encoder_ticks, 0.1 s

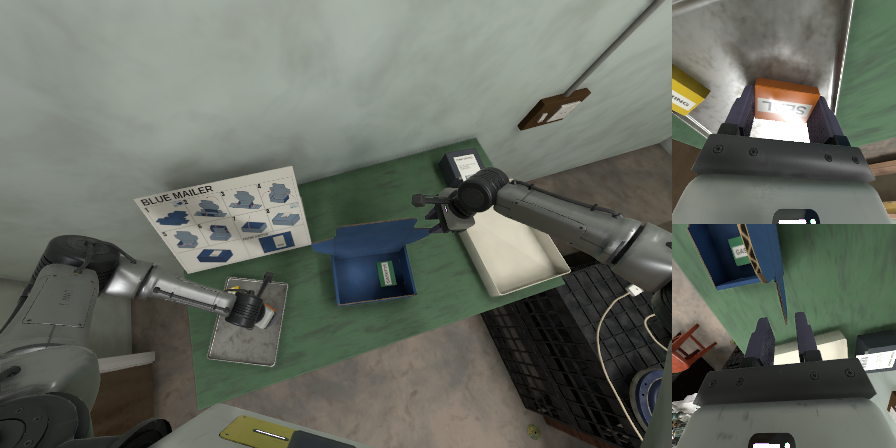R joints 80 38 -110 91 94 -58 -61, 520 -183 239, -9 21 -97, 94 35 -1, 28. L joints 40 49 -115 111 24 -56 77, 201 241 24, 0 0 -100, -28 -96 0, 63. Torso joints 540. Base. Head 13 69. Camera 214 13 883, 35 8 -93, 23 -97 0
2961,2482,795,3080,3116,1391,1359,28,2502,2600,740,3310,2321,1410,2925,63,540,0,0,2048,2198,2831

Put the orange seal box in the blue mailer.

2960,2481,795,3078,3116,1391,1357,28,2530,2611,738,3357,2338,1378,2927,61,540,0,0,2048,2198,2830
